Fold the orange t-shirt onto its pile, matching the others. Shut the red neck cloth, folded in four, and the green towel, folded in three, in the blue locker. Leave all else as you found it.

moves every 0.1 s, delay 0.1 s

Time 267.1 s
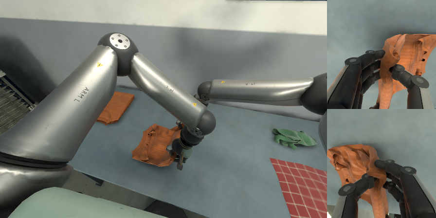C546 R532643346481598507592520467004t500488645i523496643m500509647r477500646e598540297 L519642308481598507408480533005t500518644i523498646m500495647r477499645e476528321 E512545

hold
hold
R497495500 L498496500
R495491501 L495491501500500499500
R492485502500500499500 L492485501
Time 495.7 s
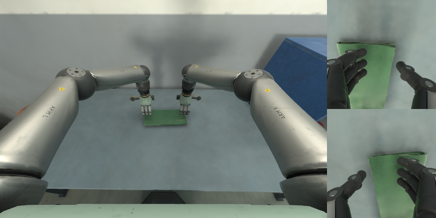C549 R539649385501600509492509401060t500461645i523537647m500538647r477538647e574552318 L474648383499599515498485599056t500538645i523464647m500464647r477464647e432549317 E500548

R501492498499515501500 L490477495503500500500
R501497498498516501500 L490481493
R500498496497516501500 L488483489
R501498494497516502500 L486485485500501500500
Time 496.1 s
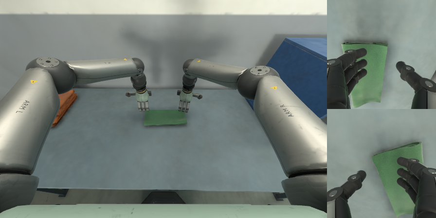C549 R539647385501600507471507404060t500461645i523538647m500538647r477538647e573552317 L470640381499598517498483598056t500538645i523464647m500464647r477464647e424543315 E500548

R500498494498516502500 L486486482
R501498493498517501500e494500501 L485487480
R501498493497516501500e492498502 L484488479
R501498494497516502500e494498501 L484490478
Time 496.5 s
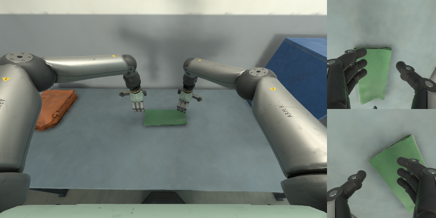C549 R539646383500600503448503414060t500461645i523538647m500538647r477538647e573552318 L464635374499598518499482598056t500538645i523464647m500464647r477464647e413539311 E500548

R501499494497516502500e495500501 L484492477
R501498494497516501500e494500502 L484491477500501500500
R500499493498516501500e496501500 L484492476e480494488
R500499494498516502500e499501501 L485492477
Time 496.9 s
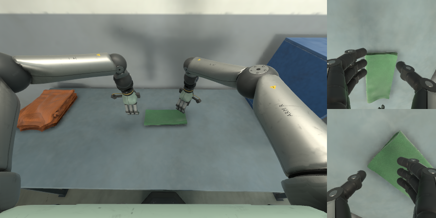C549 R540645381498600499429498429060t500461645i523538647m500538647r477538647e573550318 L457630364500598518500482598056t500538645i523464647m500464647r477464647e402536305 E500548

R501501495498517503500 L486493476
R502503495499517503500 L486494475
R501502495499516503500 L486493474
R501503495499516503500 L485494471
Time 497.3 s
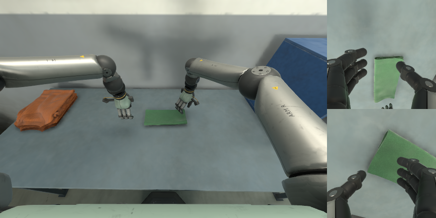C549 R539647379493600498413493452060t500461645i523538647m500538647r477538647e577553317 L450628353500598518500482598056t500538645i523464647m500464647r477464647e393535298 E500548

R500505495499517503500 L485494470
R499505495499516503500 L486494470e483496483
R500506495499516503500 L486496468e485491482
R500507495499516503500 L486496466e484492480
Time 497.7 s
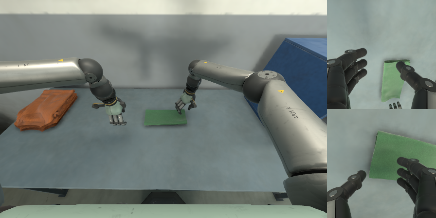C549 R539649378489599498404489473060t500461645i523538647m500538647r477538647e582556316 L444626341500598518500482598056t500538645i523464647m500464647r477464647e384533290 E500548

R500506496499515503500 L487497468e485497481
R499506496499513503500 L489498472e487502484
R499504497500509502500 L492498479
R500503498500506501500 L494499486
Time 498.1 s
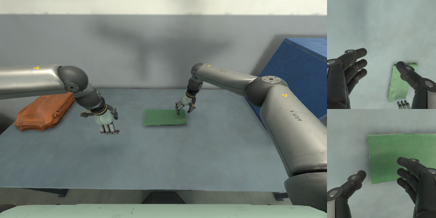C549 R539652377485599499401485494060t500461645i523538647m500538647r477538647e585560316 L438625328500598518500482598056t500538645i523464647m500464647r477464647e377533282 E500548

R500502498500504501500 L497499492
hold
L501499498
hold
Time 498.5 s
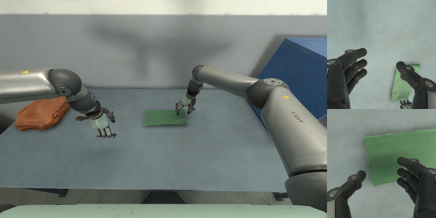C549 R538653376484599500401484498060t500461645i523538647m500538647r477538647e586560315 L437625326500598517500483598056t500538645i523464647m500464647r477464647e376534280 E500548

hold
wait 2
R501499500 L502499501
R501499501
R501499500
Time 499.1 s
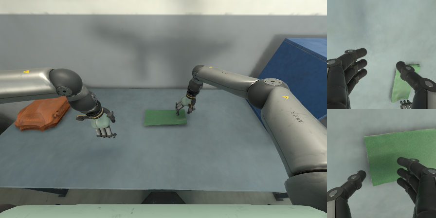C549 R538653377484599500401484498060t500461645i523538647m500538647r477538647e586560315 L438625327500598517500483598056t500538645i523464647m500464647r477464647e376533280 E500548

hold
hold
R500501498
R500504499
R500508499
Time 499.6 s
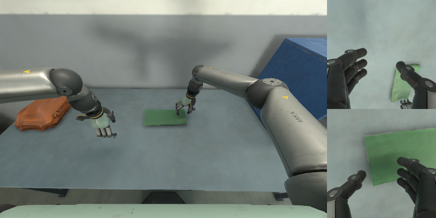C549 R538654377484599500401484498060t500461645i523538647m500538647r477538647e585561315 L438625326500598517500483598056t500538645i523464647m500464647r477464647e376533280 E500548

R500511499500500499500
R499514499
R499514499
R499513499500500499500
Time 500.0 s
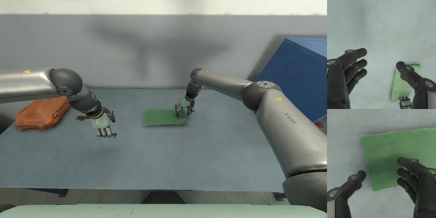C549 R538660377485599500401485498060t500461645i523538647m500538647r477538647e583564316 L438625326500598517500483598056t500538645i523464647m500464647r477464647e376533280 E500548

R499510499 L501499499
R500507499
R501504499
hold
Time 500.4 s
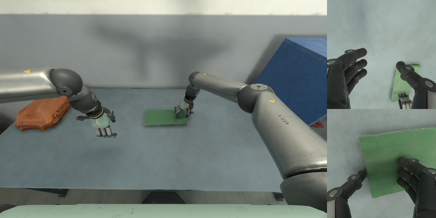C549 R538664377486599499401486498060t500461645i523538647m500538647r477538647e580566316 L438625327500598517500483598056t500538645i523464647m500464647r477464647e376533280 E500548

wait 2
R500500499
R500501499
R500502498
R501502498
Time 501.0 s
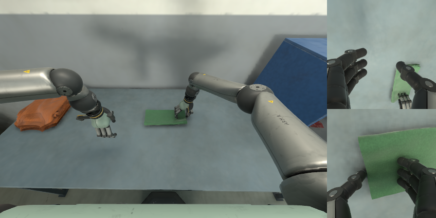C549 R537664377486599500401486498060t500461645i523538647m500538647r477538647e580567316 L438625327500598517500483598056t500538645i523464647m500464647r477464647e376533280 E500548

R501502498
R501502499
R500502499
R500502498
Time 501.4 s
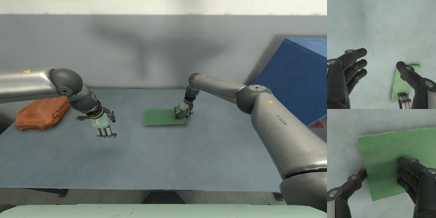C549 R537665378486599500401486498060t500460645i523538647m500538647r477538647e579567316 L438625327500598517500483598056t500538645i523464647m500464647r477464647e376533281 E500548

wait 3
Ri500501500
hold
Ri500501499m500500499r500500499
hold
R500501498t500504500i500497500m500496500r500496500
R498502498500500501500t500507500i500493500m500493500r500493500
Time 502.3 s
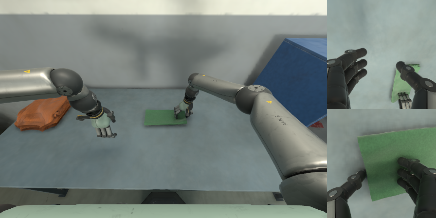C549 R537665378486599500401486498058t500461645i523537646m500537646r477537646e579567316 L438625327500598517500483598056t500538645i523464647m500464647r477464647e376533281 E500548

R497501498500500502500t500511500i500490501m500490501r500490501
R496501498500500503500t500506499i500498500m500497500r500497500
R497502498t500518496i500491499m500491499r500491499
R497501498500500502500t500528490i500485496m500485496r500485496
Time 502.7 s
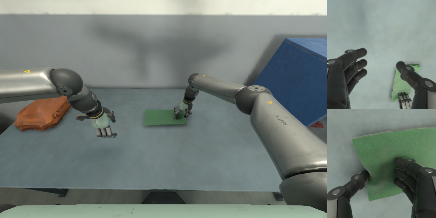C549 R535665377483599500401483498037t500474643i523528646m500529646r477529646e580568316 L438625327500598517500483598056t500538645i523464647m500464647r477464647e376533281 E500548

Rt500529489i500484496m500484496r500484496
R500501498500501501500t500519493i500487497m500487497r500487497
Rt500505500i500493500m500493500r500493500
R501501499500500500500t500496504i500498501m500497501r500498501
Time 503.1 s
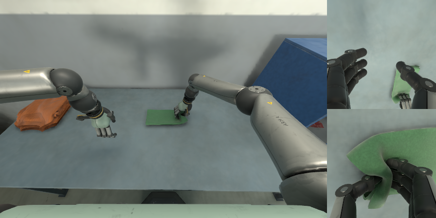C549 R534665377482598500402482499008t500493637i523516643m500518644r477516644e580568316 L438625327500598517500483598056t500538645i523464647m500464647r477464647e376533281 E500548

Rt500494505i500500502m500498501r500500502
Rt500494504
Rt500495504i500501502m500499501
Rt500495502r500501501
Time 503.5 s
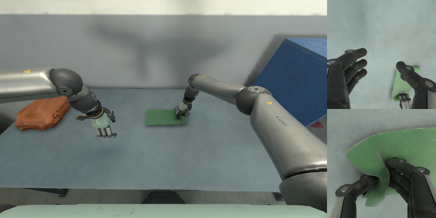C549 R534665378482598500402482498014t500486643i523516645m500517646r477516645e580568316 L438625327500598517500483598056t500538645i523464647m500464647r477464647e376533281 E500548

Rt500496502
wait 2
Rt500498501r500501501
Rt500499501r500500501
Rt500507497i500497499m500495499r500496499
R501501498t500517492i500491497m500490497r500491497
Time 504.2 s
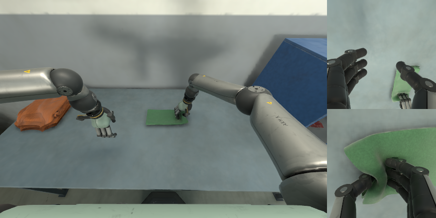C549 R534665378482598500402482498012t500486643i523515645m500516646r477515645e580568316 L438625327500598517500483598056t500538645i523464647m500464647r477464647e376533281 E500548

Rt500524487i500487495m500485495r500486495
Rt500521489i500488496
Rm500486495
Ri500493498r500491497
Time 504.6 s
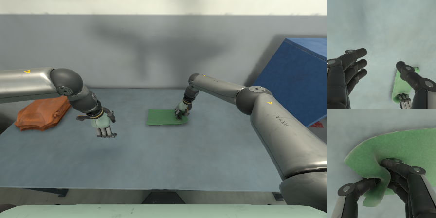C549 R534665378482598500402482498005t500492641i523507643m500515645r477510644e580568316 L438625327500598517500483598056t500538645i523464647m500464647r477464647e376533281 E500548

Rt500518490m500485495r500490497
R501501499i500494498
hold
Ri500494498m500484495r500490496
R501501498
hold
Rt500519490i500494498
Rr500490496
hold
R501499499t500519489i500493497m500483494
R500497499r500489496
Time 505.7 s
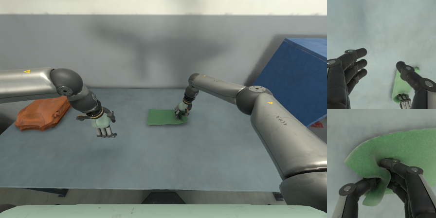C549 R534665378482598500402482498005t500493641i523506644m500515646r477509645e580568316 L438625327500598517500483598056t500538645i523464647m500464647r477464647e376533281 E500548

R499494498t500519489
R499490498
R498486498500500501500m500482494
R498484499t500519489
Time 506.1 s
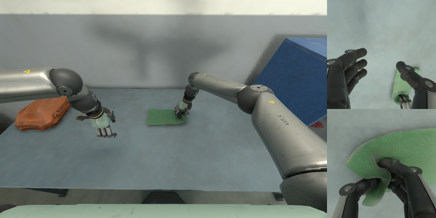C549 R534662377482598500402482498005t500493641i523504643m500515646r477508645e581566316 L438625327500598517500483598056t500538645i523464647m500464647r477464647e376533280 E500548

R498484499
R497483499500500501500t500520489r500490496
R497484498
R497484499i500494497
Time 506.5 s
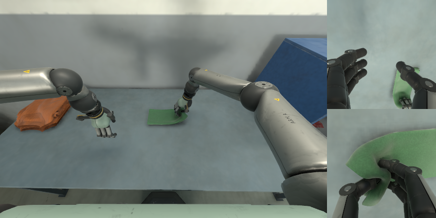C549 R532655377480598500402480498004t500493642i523504643m500515647r477507645e583562316 L438625327500598517500483598056t500538645i523464647m500464647r477464647e376533280 E500548

R498486498t500520488m500481493
R498487498499500501500
R499491499r500489495
R499494499
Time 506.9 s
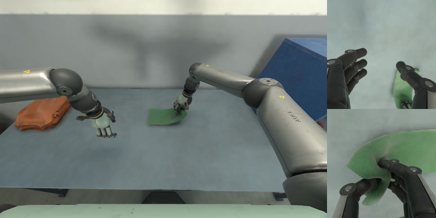C549 R531649377479598499402479498004t500493642i523503643m500515647r477507645e582560316 L438625327500598517500483598056t500538645i523464647m500464647r477464647e376533280 E500548

hold
R501498498
hold
R501499499
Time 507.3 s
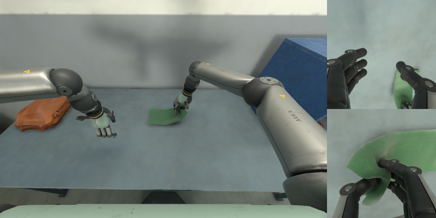C549 R531648377479598499402479498004t500493642i523503643m500515647r477507645e583560316 L438625327500598517500483598056t500538645i523464647m500464647r477464647e376533280 E500548

hold
hold
R499496498
R498491498
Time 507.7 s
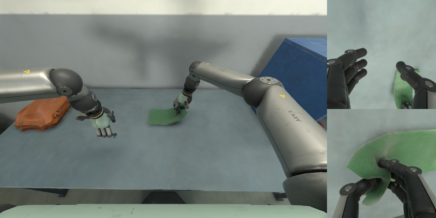C549 R530648377479598499402479498004t500493642i523503643m500515647r477507645e582560316 L438625327500598517500483598056t500538645i523464647m500464647r477464647e376533280 E500548

R496485499501500499500e495489501
R494481498e495483502
R491477498e492482501
R491474498500500499500e491479503
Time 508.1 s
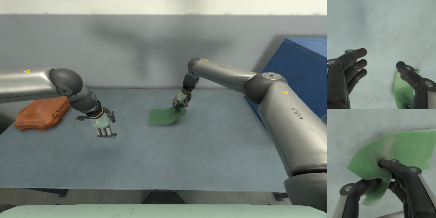C549 R528641377480598500402480498004t500493642i523503643m500515647r477507645e582553317 L438625327500598517500483598056t500538645i523464647m500464647r477464647e376533280 E500548

R491471499e489477502
R491472498500500499500e487477501
R490472498e487476500
R491472498500500499500e486476499
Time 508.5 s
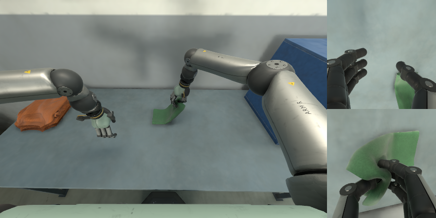C549 R524630377482598500402482498004t500493642i523503643m500515647r477507645e578543317 L438625326500598517500483598056t500538645i523464647m500464647r477464647e376534281 E500548

R491471499500499498500e484476498
R491471498500498497500e480474497
R492473497500497497500e479477497
R491472497500497497500e477480497
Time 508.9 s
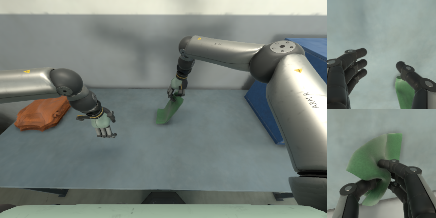C549 R520618377485599500401485496004t500493642i523503643m500515647r477507645e572531315 L438625327500598517500483598056t500538645i523464647m500464647r477464647e376533280 E500548

R491472497500497497500e477479495
R491472497500496496500e476480493
R492471496501496496500e475481494
R493472495501496495500e476480491
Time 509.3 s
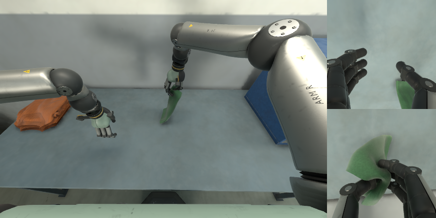C549 R515604376491600500401491490004t500493642i523503643m500515647r477507645e563522313 L438625327500598517500483598056t500538645i523464647m500464647r477464647e376533280 E500548

R496477494501493495500e478482491
R498483492501490495500i500494498
R500488491502488495500
R502490491502487496500
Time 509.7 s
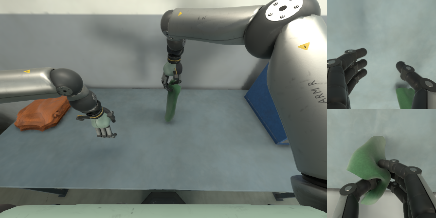C549 R514596374498600501403499476004t500493642i523502643m500515647r477506644e557514309 L438625327500598517500483598056t500538645i523464647m500464647r477464647e377533281 E500548

R502492489502487496500
R502492488502488496500
R502492487502488496500
R502492486502487496500
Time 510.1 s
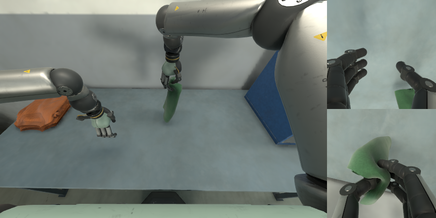C549 R514594370503600504408504461004t500493642i523502643m500515647r477505644e558509306 L438625327500598517500483598056t500538645i523464647m500464647r477464647e376533281 E500548

R502494484502487496500t500520488
R503495484503487496500
R503495483503488496500
R503495483502488495500t500520488
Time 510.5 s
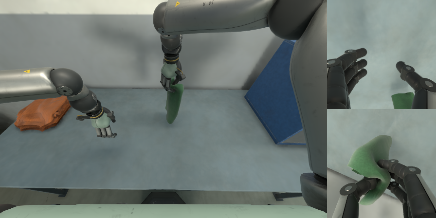C549 R515591363508599510419513442004t500494642i523502643m500515647r477505644e562503303 L438625327500598517500483598056t500538645i523464647m500464647r477464647e376533281 E500548

R503496483502487495500
R502497482502487496500
R502497481502487496500m500480493e505489491
R503498482502488497500e505490492
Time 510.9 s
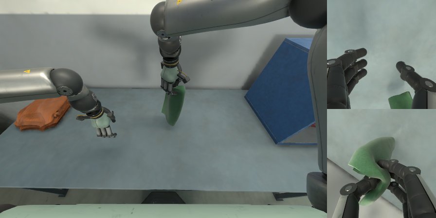C549 R516590357512598514432519430004t500494642i523502643m500515647r477504644e564498299 L438625327500598517500483598056t500538645i523464647m500464647r477464647e377533281 E500548

R504499482503488497500e509491493
R504500481504487498500t500520488i500494497e512492493
R505500480504487499500e516496495
R506499479504488499500e518498495
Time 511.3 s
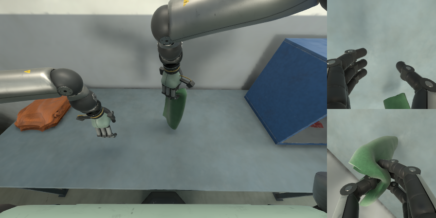C549 R517590348512597523449526418003t500494642i523502643m500515647r477504644e570495296 L438625327500598517500483598056t500538645i523464647m500464647r477464647e377533281 E500548

R506499478504488499500
R506500477504487498500
R507500476503487498500
R507500476503487498500m500480492
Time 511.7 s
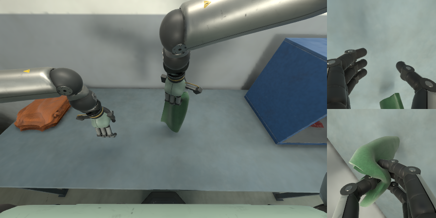C549 R520590339509595530466532411003t500494642i523502643m500515647r477504644e577492293 L438625327500598517500483598056t500538645i523464647m500464647r477464647e376533281 E500548

R507501475504487499500
R508502474504487499500
R509502474504488498500e513494490
R509502473504488498500e512494490
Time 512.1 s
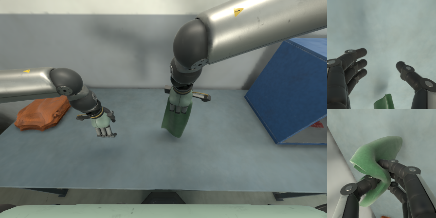C549 R522591329505592538484538409003t500495642i523502643m500515647r477503644e584490288 L438625327500598517500483598056t500538645i523464647m500464647r477464647e376533281 E500548

R507502475503489499500e512496492
R507503479502490499500
R505502486502493499500
R504501490501496500500
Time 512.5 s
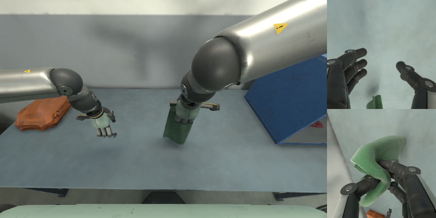C549 R525593320501591542498542409003t500495641i523502643m500515647r477503643e588489286 L438625327500598517500483598056t500538645i523464647m500464647r477464647e376533281 E500548

R502500494501498500500
hold
hold
hold
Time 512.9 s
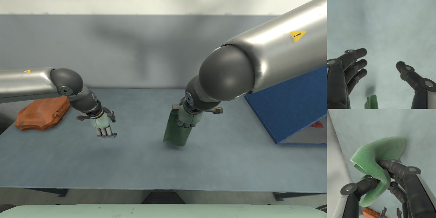C549 R525593319500590543500543410003t500495641i523502643m500515647r477503643e588489285 L438625327500598517500483598056t500538645i523464647m500464647r477464647e376533281 E500548

hold
hold
hold
hold
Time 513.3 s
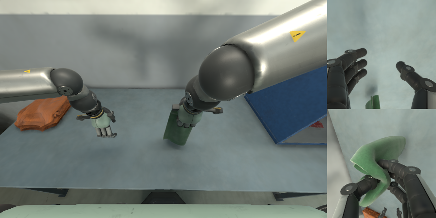C549 R525593319500590543500543410003t500495641i523502643m500515647r477503643e588489285 L438625327500598517500483598056t500538645i523464647m500464647r477464647e376533281 E500548

hold
hold
hold
hold
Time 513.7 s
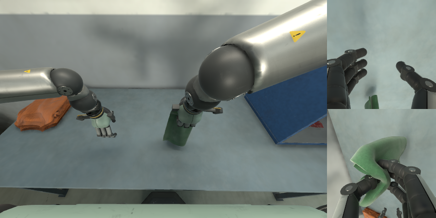C549 R525593319500590543499543410003t500495641i523502643m500515647r477503643e588489285 L438625327500598517500483598056t500538645i523464647m500464647r477464647e376533281 E500548

hold
hold
hold
hold
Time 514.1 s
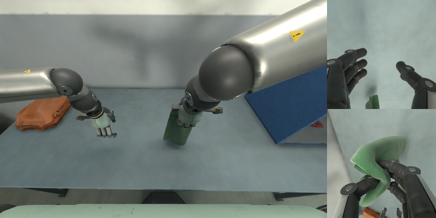C549 R525593319500590543499543410003t500495641i523502643m500515647r477503643e588489285 L438625327500598517500483598056t500538645i523464647m500464647r477464647e376533281 E500548

hold
Re503504496 Le501502500
R501498499e504506494 L501498499e501504499
Re505508493 Le501506499
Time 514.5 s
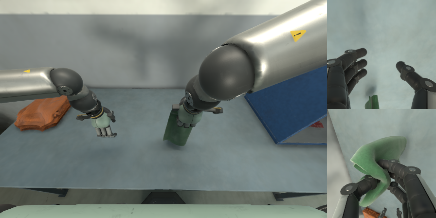C549 R525591319500591542500542409003t500495641i523502643m500515647r477503643e589488283 L438624327500598517500483598056t500538645i523464647m500464647r477464647e376533280 E500548

Re505508493 Le501506499
Re505510492 Le501508499
Re505511491 L500499499e501509498
Re505512491 Le501509498
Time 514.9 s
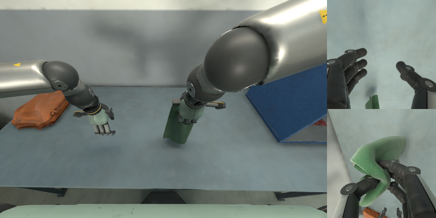C549 R525585319500590543499543410003t500495641i523502643m500515647r477503643e591487280 L438618327500598518500482598056t500538645i523464647m500464647r477464647e376531279 E500548

Re506514490 Le501510498
Re506515489 Le502511498
Re505516489 Le502512498
Re505516489 Le502512498
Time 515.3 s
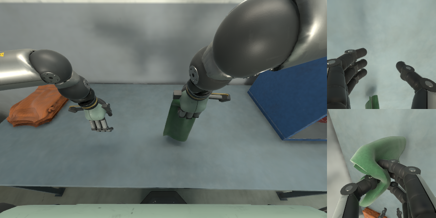C549 R525576319500590543499543410003t500495641i523502643m500515647r477503643e594484275 L437608327500598517500483598056t500538645i523464647m500464647r477464647e376526277 E500548

Re504516490 Le502512498
Re504516490 Le502512498
Re503517491 Le503511498
Re503517491 L501499498500500501500e504509497
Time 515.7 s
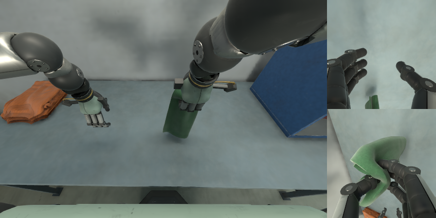C549 R525567319500590543499543410003t500495641i523502643m500515647r477503643e595482270 L437599327500598517499483598056t500538645i523464647m500464647r477464647e377522276 E500548

Re502517491 Le504506496
Re501517491 Le504505494
Re501517491 Le504505494
Re500517491 Le505506494
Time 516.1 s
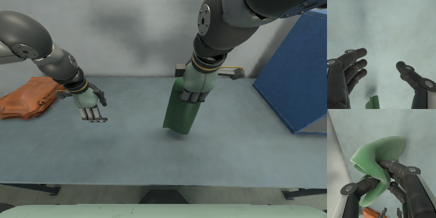C549 R525558319500591542499542409003t500495641i523502643m500515647r477503643e596480266 L438590327500598517499483598056t500538645i523464647m500464647r477464647e378516273 E500548

Re499517491 L500500499e505507494
Re499515492 Le504506494
Re499513494 Le504505495
R501500499e499511495 Le504503496
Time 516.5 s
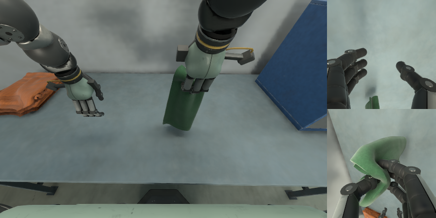C549 R525549319500591542499542409003t500495641i523502643m500515647r477503643e596478262 L437582327500598517499483598056t500538645i523464647m500464647r477464647e380510270 E500548

Re499509496 Le504503497
L501500499
Re499505499 Le502502499
hold
